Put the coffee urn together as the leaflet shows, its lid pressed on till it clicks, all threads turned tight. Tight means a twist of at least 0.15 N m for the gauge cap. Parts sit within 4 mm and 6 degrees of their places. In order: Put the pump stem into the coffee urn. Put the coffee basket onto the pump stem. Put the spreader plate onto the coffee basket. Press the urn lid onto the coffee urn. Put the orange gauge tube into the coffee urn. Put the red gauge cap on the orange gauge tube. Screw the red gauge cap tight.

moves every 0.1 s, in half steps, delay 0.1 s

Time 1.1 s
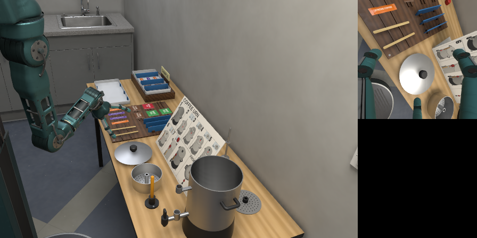C531 R438698566551579535577476441148t500416653i573542653m427542653e397662476

hold
B502500503
B507500512
B514500525
B522501537
R503502504 B529501548
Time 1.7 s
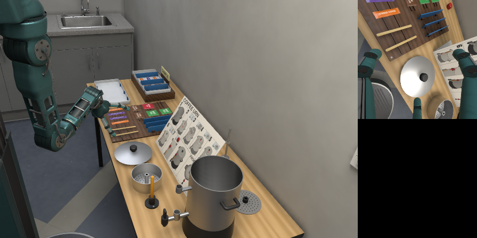C531 R437698569549579538580476445148t500416653i573542653m427542653e399662477

B534502556
B538502564
B542503570
B545503574
R499500502 B546503577
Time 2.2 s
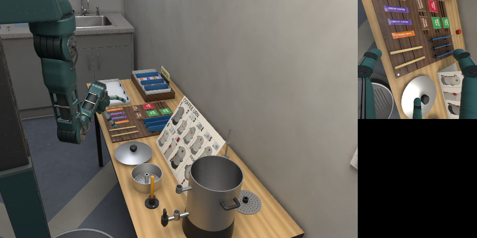C531 R430698588539579548591476465148t500416653i573542653m427542653e414662489

B546503577
B545503576
B543503572
B540503566
B536503559
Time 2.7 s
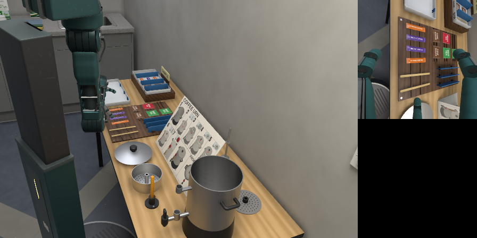C531 R417698608524579557597476492148t500416653i573542653m427542653e429662508

B530502550
B524502539
R501500497 B518501527
B511501516
R501498497
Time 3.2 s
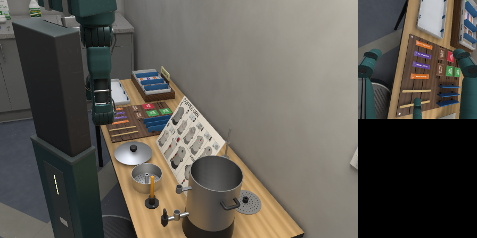C531 R407698618515579560597476507148t500416653i573542653m427542653e435662522

hold
hold
hold
hold
hold
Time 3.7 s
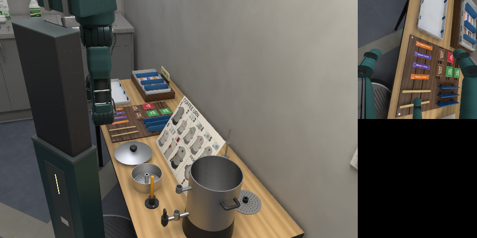C531 R407698617515579560597476508148t500416653i573542653m427542653e436662523

hold
hold
hold
E488500
E462500
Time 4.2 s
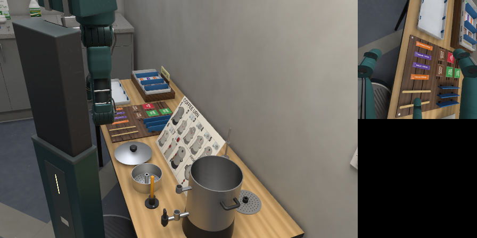C531 R407698618515579560597476508148t500416653i573542653m427542653e436662523

E428500
E401500
E389500
E398500
E425500
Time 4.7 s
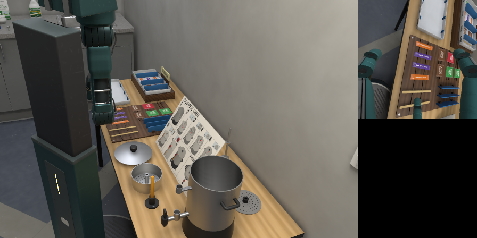C531 R407698618515579560597476508148t500416653i573542653m427542653e436662523

hold
hold
hold
hold
hold
hold
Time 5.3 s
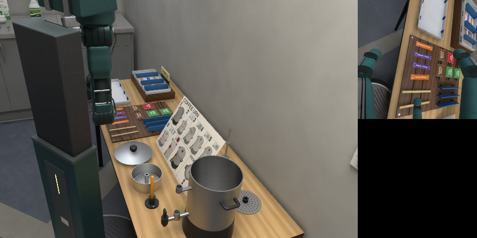C531 R407698618515579560597476508148t500416653i573542653m427542653e436662523

hold
R518494496t500505500i495497500m505497500
R540488490498502504500t500511500i491495500m509495500
R570478481495508509500t500511500i490494500m510494500
R595470477492514514500t500509500i491495500m509495500
R610466474487522523500t500506500i491495500m509495500
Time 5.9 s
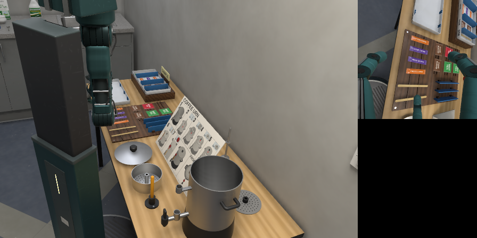C531 R418694615513581558598481505129t500427653i563536653m437536653e437662520

R616466473483530527500t500505500i491495500m509495500
R616464473482538529500t500506500i491495500m509495500
R617464471483544527500t500507500i491495500m509495500
R616464468483548523500t500508500i490495500m510495500
R617464466488552518500t500508500i490494500m510494500
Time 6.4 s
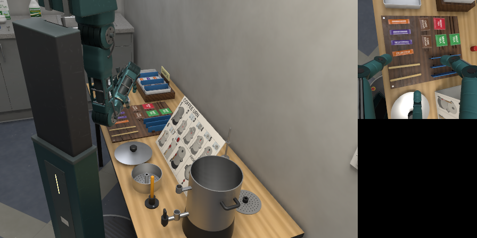C531 R448685607507590542597505474102t500437653i550529653m450529653e438662522

R616462464494554511500t500508500i490494500m510494500
R615462461497556505500t500508500i490494500m510494500
R614462463502556501500t500508500i490494500m510494500
R614462463504554500500t500508500i489494500m511494500
R614460463506554501500t500511500i489494500m511494500
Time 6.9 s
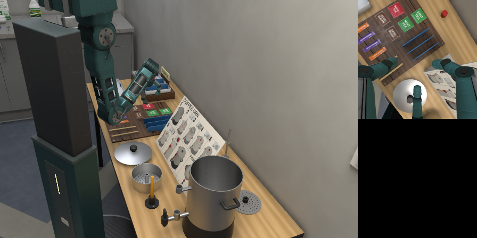C531 R479675597517592534572512432071t500450653i535520653m465520653e443661526

R614458463508554502500t500512500i489493500m511493500
R614460463507554504500t500513500i489493500m511493500
R614460463506554506500t500513499i493496499m507496499
R614464463506554506500t500513499i494497499m506497499
R614470460507554504500t500513500
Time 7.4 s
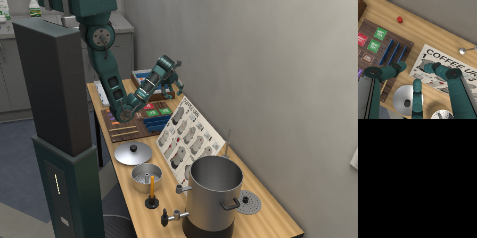C531 R510664586529591529531520407035t500469653i520512653m480512653e455660529

R613478457509554505500t500502499i495497498m505497498
R613488453510554503500t500509495i484491492m516491492
R610502449512556502500t500504500i500500501m500500501
R604516448512556502500t500508498i494497497m506497497
R598526447512554507500t500514494i486492491m514492491
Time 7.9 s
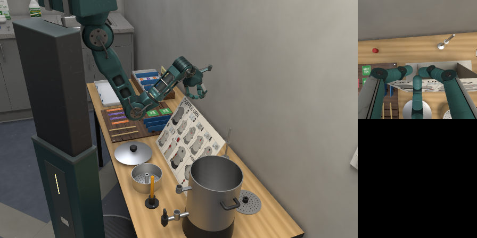C531 R541661573537591521480529406014t500481651i511507650m489507650e467656529

R593532448512552511500t500499502i505503503m495503503
R585534453508550518500i510506505
R578536458503548527500i510506505m490506505
R570534464499546531500
R561534468497544535500
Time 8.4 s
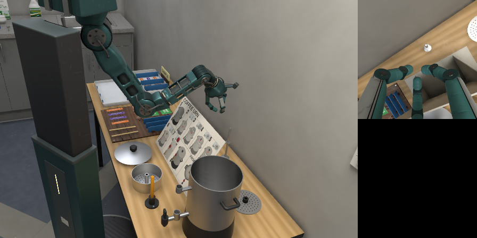C531 R564670560527596511435527429021t500481653i516509652m484509652e478651528

R551532473492538535500
R545530477492532532500
R531526485492524523500
R516522491495514513500
R505512496497506505500
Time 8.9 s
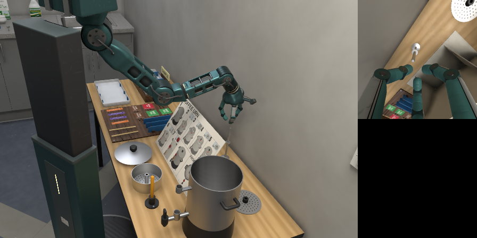C531 R575678553501600501413501451022t500481653i517510652m483510652e496637531

R501504498
hold
hold
R507510508
R514524517
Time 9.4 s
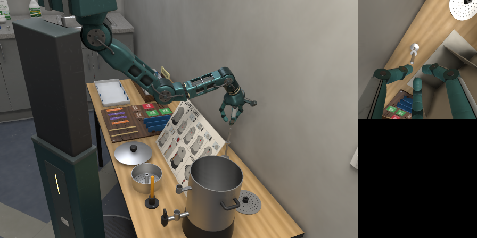C531 R576679553500600500412500452022t500481653i517510652m483510652e497636531

R513542514
R507556508
R501558503
R500552500t500503499i498499500m502499500
R500544500t500506499i496498500m504498500
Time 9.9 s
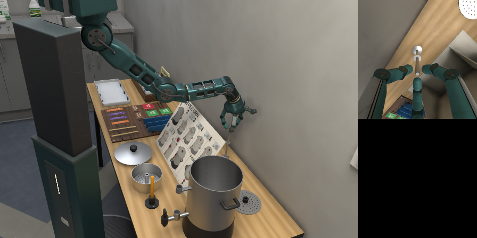C531 R578692556500600500412500452022t500481653i517510652m483510652e498635533

R500534500t500505500
R500520500t500504500i496498500m504498500
Rt500504500i496498500m504498500
Ri496498500m504498500
Rt500503499i496497498m505497498
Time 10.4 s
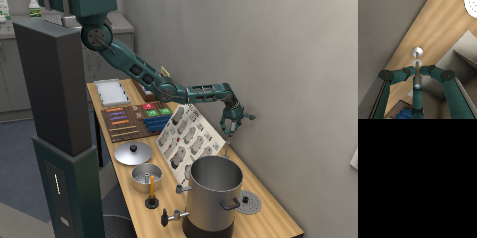C531 R578698556500600500412500452009t500488652i511507652m488507653e498634533

Rt500510495i487493492m513492492
Rt500517490i480488485m521488485
Rt500518490i478488485m522487484
Rt500516490
hold
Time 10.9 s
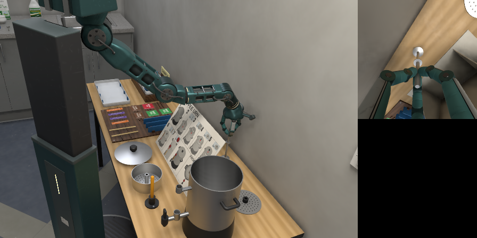C531 R578698556500600500412500452004t500491651i509505651m491505651e498634533

hold
R499480502
R498460499499500497500
R494450485503502486500
R487448470506504473500
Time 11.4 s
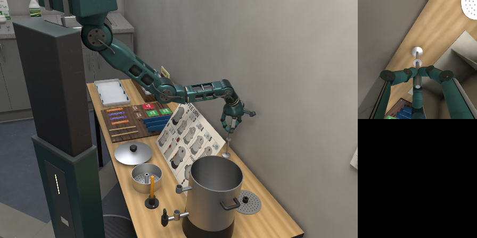C531 R578693555502600500412502452004t500491651i509505651m491505651e498635533

R480446450506506460500
R475444434507508454500
R471436420508510456500
R470426410506512464500
R473422408501512478500
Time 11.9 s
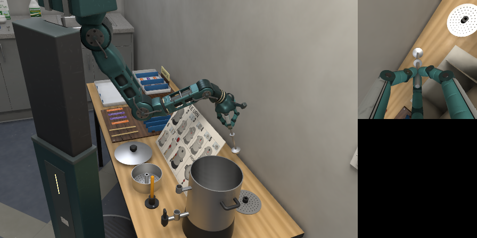C531 R573676539538592506416537460004t500491651i509505651m491505651e477652524

R476420407499512490500
R478418408496514498500
R480416409495514502500
R479414410495512504500
R477412410495512504500
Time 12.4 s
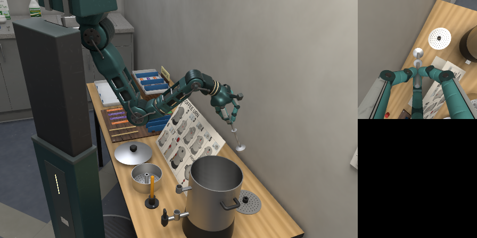C531 R567654515545589499415543469004t500491651i509505651m491505651e474653516

R478416408496514503500
R476420407496514500500
R474422403496514500500
R472426402496516500500
R472436398496516503500
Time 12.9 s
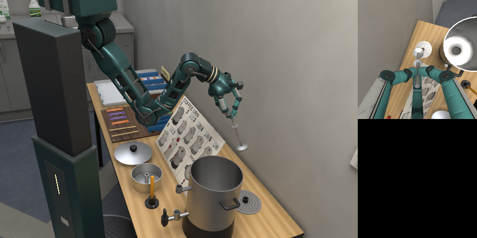C531 R561634492544589491412541477004t500491651i509505651m491505651e485645503

R469446394499516506500
R469460391507516520500
R470474392514516533500
R475490404519516540500
R480504425522514542500
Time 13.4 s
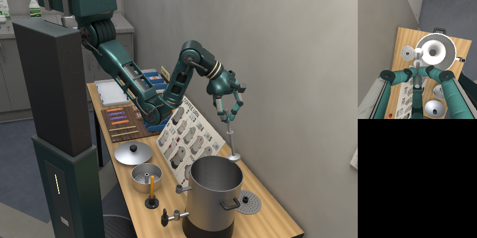C531 R551622460526596490403525494004t500491651i509505651m491505651e493631484

R485518448519510536500
R491528467512506527500
R494548485
R497568496501502503500
R500582500
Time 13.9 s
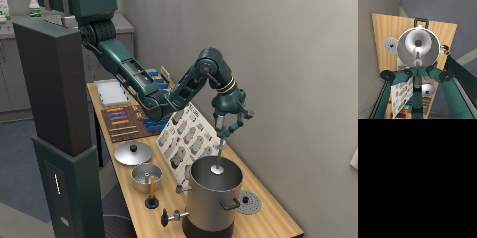C531 R548630450501600502400501502004t500491651i509505651m491505651e495621475

R502586501
R500590500
R500586500
R500568500
R499548502
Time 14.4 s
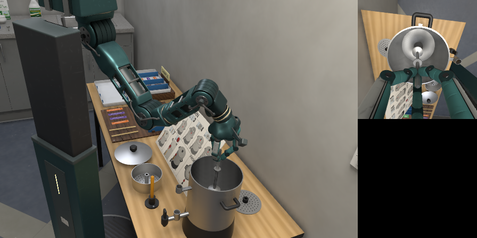C531 R548652450501600502400501503004t500491651i509505651m491505651e488634481

R499524502
hold
hold
hold
hold
R500518500499500502500
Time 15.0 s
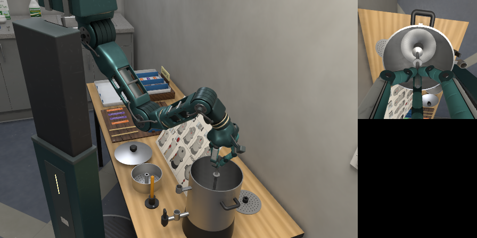C531 R548658450501600502400501503004t500491651i509505651m491505651e485637482

R500538500
R500552500499500502500
R500554500
R499554502499500502500
R500546500
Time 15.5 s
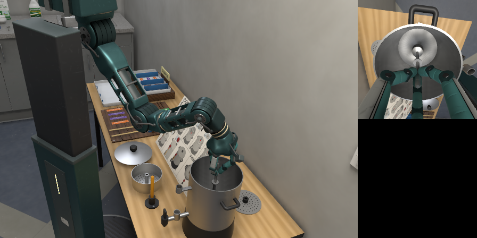C531 R548668450500600502400500503004t500491651i509505651m491505651e483640485

R500536500
R500526500
R499514502
hold
hold
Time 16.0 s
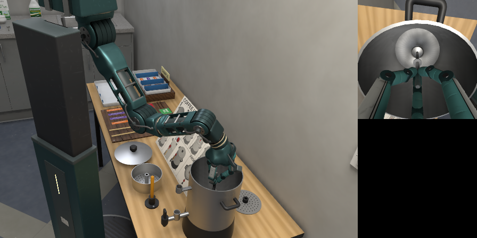C531 R548677450499600501400499503004t500491651i509505651m491505651e481642486

Rt500508496i489494494m511493493
Rt500501500i499500500m501500500
Rt500499500i501500500m499500500
Rt500499500i501501500m499501500
Rt500498499i501501499m499501499
Rt500498499i502501499m498501499
Rt500493500i505503500m495503500
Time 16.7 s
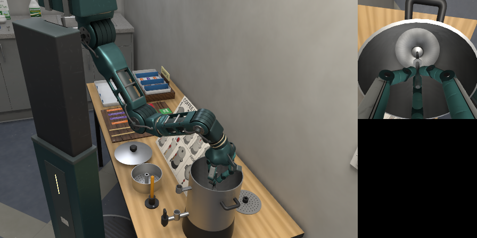C531 R548677450499600501400499503009t500488651i511506652m489507652e481642486

Ri505503501m495503501
Rt500495501
Rt500498501
R500488500t500497501i503502501m498501501
R500470500
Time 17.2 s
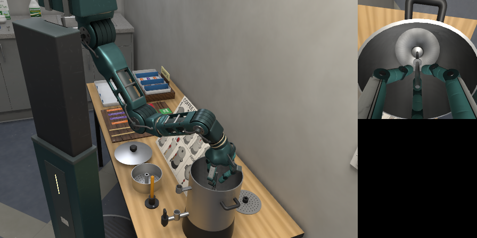C531 R548677450499600501400499503021t500481652i516509652m484509652e481642486

R500452500498498499500t500496500i504502500m496502500
R497438501t500497500
R491436509494496490500i502501500
R478446520486490476500
R460462535479484468500
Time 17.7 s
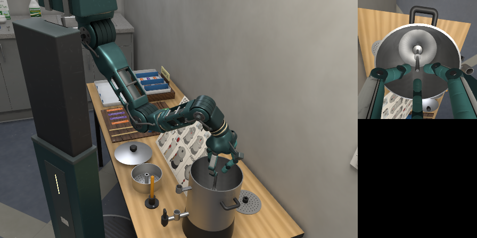C531 R548664450503600499400503501030t500477652i520512652m480512652e482641485

R444468547474478465500
R430482560472472468500
R418500574476468478500
R414524578482466490500
R415550574487464502500
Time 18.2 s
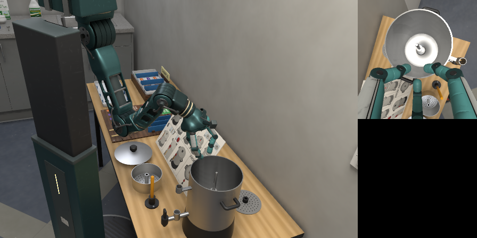C531 R533657464533592481407528476030t500476652i520512652m480512652e461656499

R422572567491466509500
R428586561492466510500
R431592558493468508500
R434596557493468508500
R433594555495468509500
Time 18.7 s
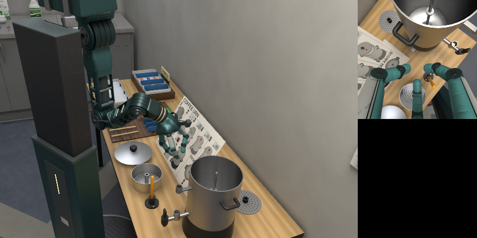C531 R512676482535592483419521445030t500476652i520512652m480512652e436662520

R433594555496468511500
R433590555499468518500
R432584556504468530500
R437576552507470536500
R445566545510474540500
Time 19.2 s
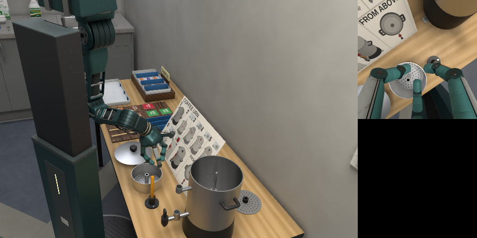C531 R493701497525596490436509423030t500476652i520512652m479512652e421659534

R459554532510482535500
R478540520509488525500
R489526512507494513500
R495510504
hold
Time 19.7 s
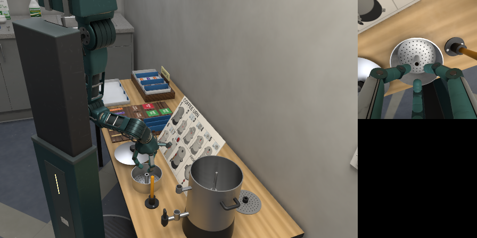C531 R483714505500600500448500414030t500476652i520512652m479512652e422660531

hold
R501514498
R501530498
R503544499
R502548501t500503500i498499500m502499500
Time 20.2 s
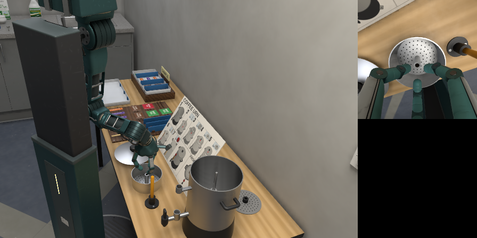C531 R483718505500600500448500414030t500476652i520512652m479512652e422660531

R500542500t500508500i493496500m507496500
R500530500t500512500i490494500m510494500
R500516500t500506500i495497500m505497500
Rt500503498i495497497m505497497
Rt500508494i489493492m511493492
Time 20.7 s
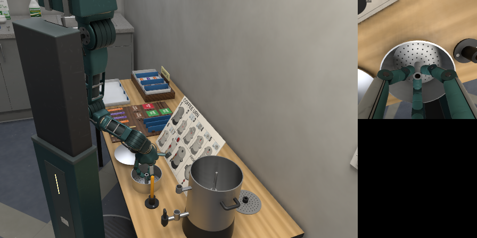C531 R483727505500600500448500414015t500485653i514508653m486508653e422660530

R500500500499502502500t500514492i482490488m518490488
hold
R500498500m516491490
hold
hold
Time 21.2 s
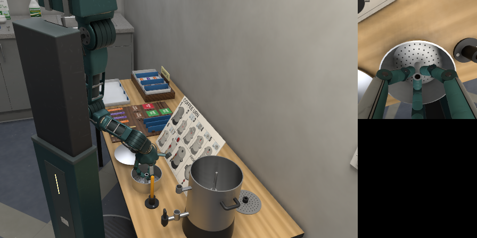C531 R483727505499600500448499415012t500486651i512507651m487507651e422660530

hold
R500482500
R503460499499498497500
R511432497498498487500
R521412495494496478500
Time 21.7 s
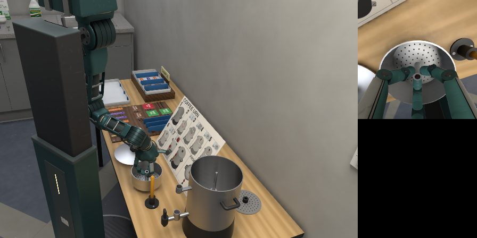C531 R484721505501600499448500414012t500486651i512507651m487507651e422660530

R534398492490494469500
R544394490490494465500
R552396488493496467500
R560398487497498473500
R562398486501502482500
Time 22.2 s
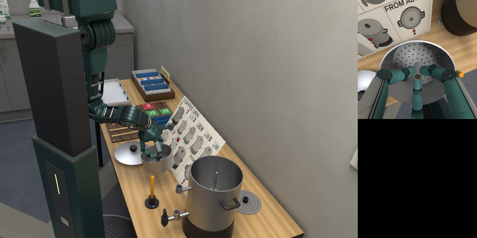C531 R495694502530595493453508412012t500486651i512507651m487507651e421659532

R565400486503506490500
R567402482507512495500
R566404475510520499500
R568408464511530497500
R567414453510540494500
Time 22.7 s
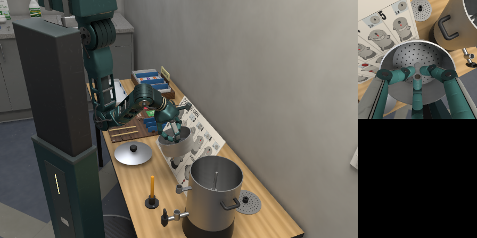C531 R513667497535593493444516419012t500486651i512507651m487507651e441662516

R563426439509548491500
R560436428508550490500
R560446417508550490500
R559454409508546493500
R559466402512544502500
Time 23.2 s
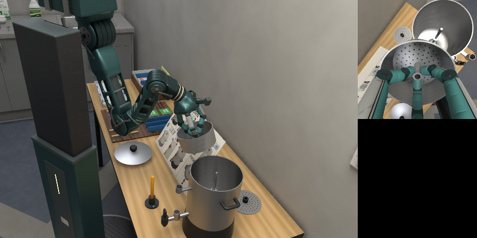C531 R531649478537592486416526452012t500486651i512507651m487507651e462656501

R559480402515544510500
R556498412519540520500
R547512428521536528500
R536522442522530530500
R526530457519526529500
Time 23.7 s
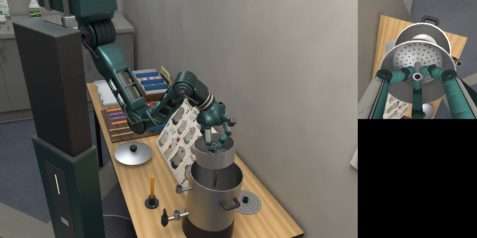C531 R545647455516598492402515490012t500486651i512507651m487507651e480643486

R515534472513518521500
R509532487507508513500
R503520495502504505500
hold
hold
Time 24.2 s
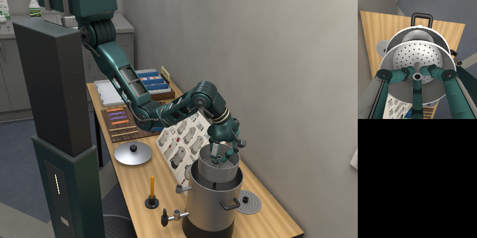C531 R548654450501600500400501503012t500486651i512507651m487507651e487636482

hold
R500508500
R503518499
R502522501
R500522500
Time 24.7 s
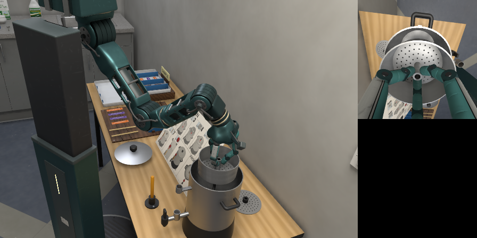C531 R548657450501600499400501503012t500486651i512507651m487507651e486637483

R499530502
R500538500498500499500
R500550500
R500558500
R499560502i484490490m515490491
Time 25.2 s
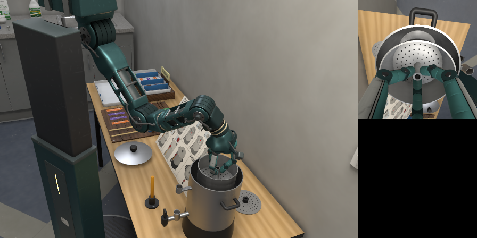C531 R548667450502600499400502502012t500486651i512507651m487507651e483640485

R499554502i484490490m515490491
R499542502i484489490m515490491
R500526500i485489490m515490491
R500512500i485489490m515490490
Ri485489490m515490490
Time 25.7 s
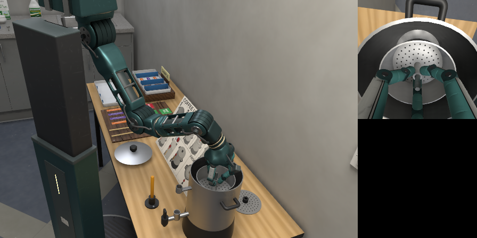C531 R548679450502600499400502502012t500486651i512507651m487507651e479644488

Ri485489490m515490490
Ri485489490m515490491
Rt500509495i488492493m511492493
Rt500503499i496497498m504497498
Rt500499500i501500500m499500500
Rt500499500i501501500
Rt500498500i501501500m499501500
Rt500498500i502501500m498501500
Rt500495500i504502500m495503500
Rt500494500i505503500
Rt500495501i504502501m496502501
Ri503502501
